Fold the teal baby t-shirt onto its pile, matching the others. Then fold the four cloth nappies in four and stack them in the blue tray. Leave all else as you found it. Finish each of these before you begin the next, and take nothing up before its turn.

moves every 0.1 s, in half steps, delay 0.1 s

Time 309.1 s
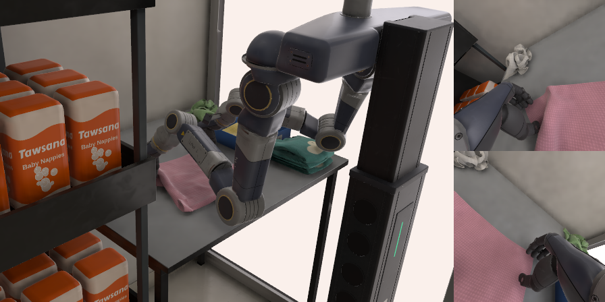C525 R491685631497600503427496568044t515518624i521576626m504576625r487577621l473579610e588653607 L447685579496600501596504473037t515479624i521427625m504426625r487426622l472424609e516660508

hold
Rt501500500i500499500r500496500l500498500 Lr500503500l500503500
Rt501508499i500495499m500498499r500494500l500494500 Lt500493499i500504499m500502499r500506500l500506500
Rt501515498i500492499m500496499 Lt501486497i500508498m500504499
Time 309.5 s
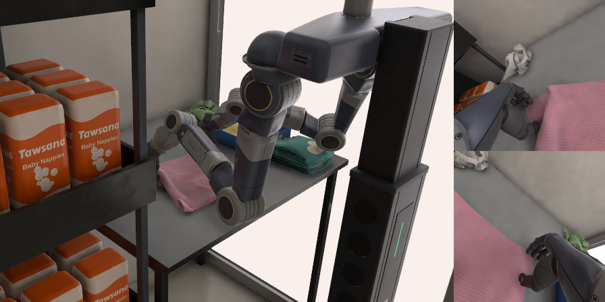C525 R491685630498600503427497568043t515518624i521576626m504576625r487575621l473578610e588653608 L447685579496600501596504472037t515479624i521427625m504426625r487428622l472426609e516660509

Rt502520496i500490498m500494499r500497500 Lt501480496i500510498m500505499
Rt502518496i500491498m500494499r500497500l500497500 Li500508498m500505499r500502500l501502500
Ri500493499m500495500r500496500l500496500 Lt501490497i500506499m500505499r500503500l500503500
Rt500501500i500498500r500495500l500495500 Lt500497500m500504500r500504500l500504500
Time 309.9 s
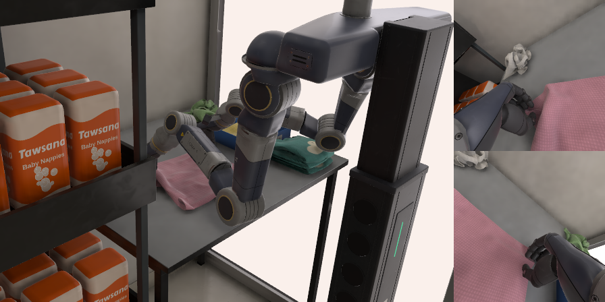C525 R490686631498600503427496568014t517538620i521565623m504570624r487570621l472572610e588653607 L447686579496600501596504472011t516461620i521438623m504432624r487433622l472431609e516660508

Rt499495502i500500501m500498501r500495500l500495500 Lt500503502i500501501m500502501r500504500l500504500
Rt499493503i500501501r500496500l500496500 Lt499507503i500499501r500504500l500504500
Rt499493503i500502501r500497500 Li500498501r500504500l500503500
Rr500499500 Lt499505502i500498501r500502500
